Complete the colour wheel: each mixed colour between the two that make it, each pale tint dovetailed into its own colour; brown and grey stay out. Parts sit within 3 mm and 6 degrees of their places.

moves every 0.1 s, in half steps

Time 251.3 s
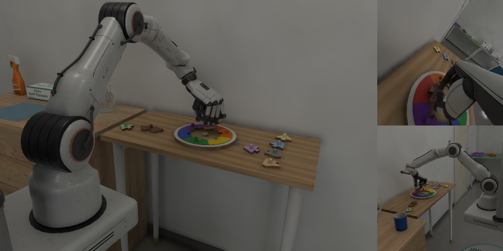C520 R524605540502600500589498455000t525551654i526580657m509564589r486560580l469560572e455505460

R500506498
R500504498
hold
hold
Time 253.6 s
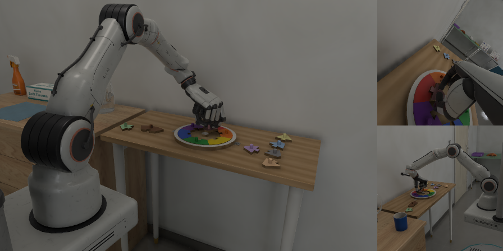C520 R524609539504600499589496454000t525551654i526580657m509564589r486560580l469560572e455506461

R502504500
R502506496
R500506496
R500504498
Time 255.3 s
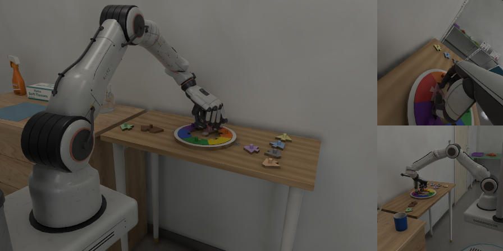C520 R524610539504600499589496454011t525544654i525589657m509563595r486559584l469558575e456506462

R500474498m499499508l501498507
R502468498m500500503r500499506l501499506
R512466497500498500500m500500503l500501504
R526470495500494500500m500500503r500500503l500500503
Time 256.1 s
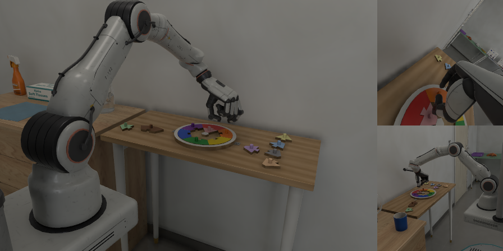C520 R542601537503600499594497467011t524544654i525590657m509562605r486557593l469556585e462504457

R637500480502470502500m500500501
R637498482502470500500
R637498482502468500500
R637498482504468500500
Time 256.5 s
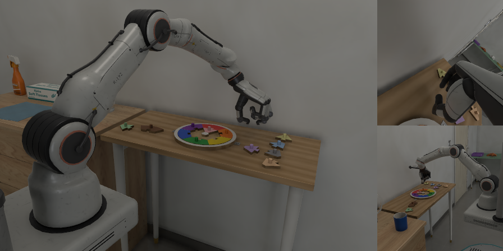C520 R572601532500600498600500490010t524544654i525590657m509562605r486557593l470556585e475510454

R629502482504470500500
R623506485504472498500
R598512488504478498500
R568516491504486498500
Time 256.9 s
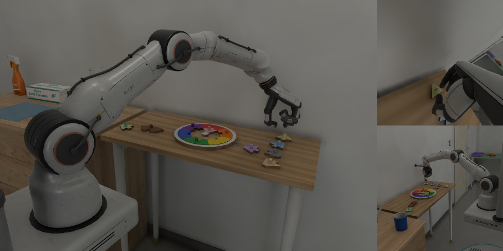C520 R597603529499600499599501510010t524544654i525590657m509562605r486557593l470556585e489522452

R534518497
R514516499502498496500
R500512502
R498510500
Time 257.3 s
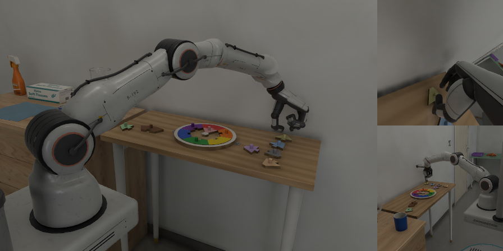C520 R602607528500600500599500513010t524544654i525590657m509562605r486557593l470556585e492526452

R498506500
R498502498500500500500
R498500498
hold
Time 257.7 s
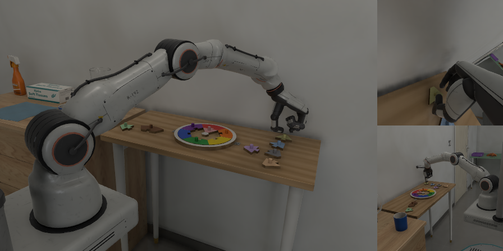C520 R602608528500600500599500513010t524544654i525590657m509562605r486557593l470556585e492527452

hold
hold
hold
R496496500
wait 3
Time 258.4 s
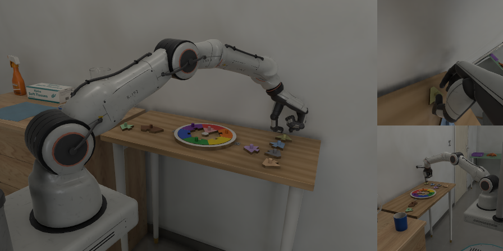C520 R601607528500600500599500513010t524544654i525590657m509562605r486557593l470556585e492526452

R498504498
R496512500
R496518500
R496518500t500502501i500497500
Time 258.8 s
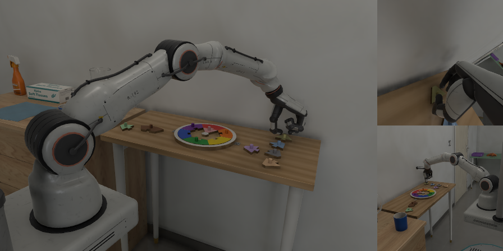C520 R601611529500600500599500513010t524544654i525590657m509562605r486557593l470556585e492527452

R498512498t500504501i500495500
R498506498t500504500i500495500
Rt501504500i501494500
Rt500503500i501494500
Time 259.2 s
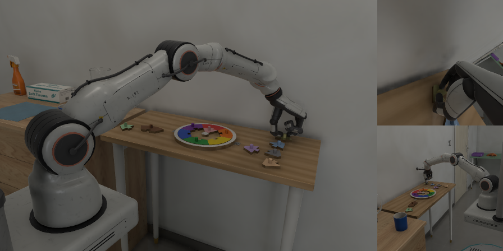C520 R601612529500600500599500513003t524549655i525584657m509562605r486557593l470556585e492527452

Ri501494500
Rt500503500i501494500
Rt500500499i500498499
Rt501503497i501496497m500500497r499500497l500500497
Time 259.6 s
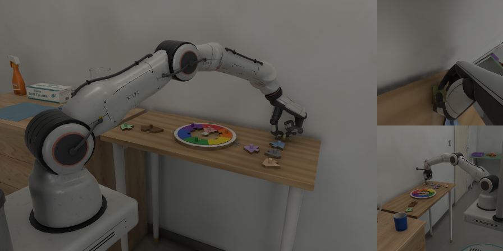C520 R601612529500600500599500513000t524549655i526580658m509562605r486557593l470556585e492527452

Rt501506496i501494495m500499495r500500496l501500496
Rt501507497r500500496
R498496498t501508498i501493497m500500495r500500496l501501496
R498490498t501507498m500500495r500500496
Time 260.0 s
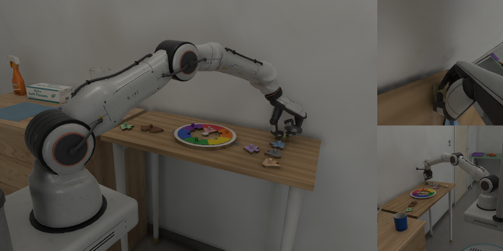C520 R601612529500600500599500513000t524551654i526579656m509561599r486557588l470556580e492527452

R498482498r500500496l501501497
R498474500m500500496r500501496l500501497
R494466498500498500500m500500496r499501496l500501497
R478462497500490500500
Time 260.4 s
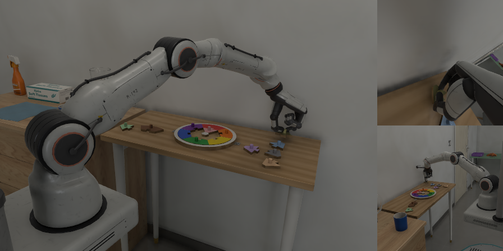C520 R600606528500600500599500515000t525551654i526579657m509561594r486558583l470558576e491525452

R458464494500482500500m500500496r499501497l500501497
R432472491500472500500
R409480488500464500500m500501497r500502498l500501497
R393486487500456500500
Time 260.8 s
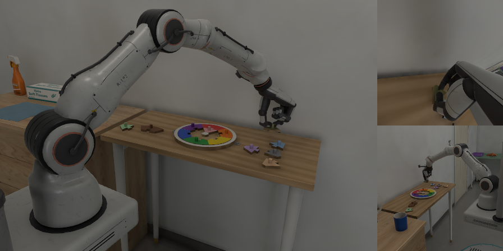C520 R584601527502600500593499537000t525551654i526579657m509562590r486559581l469559573e483508445

R381494485500450502500m500502499r500502499
R377498483500450502500
R385498485502452502500
R391498487500454504500
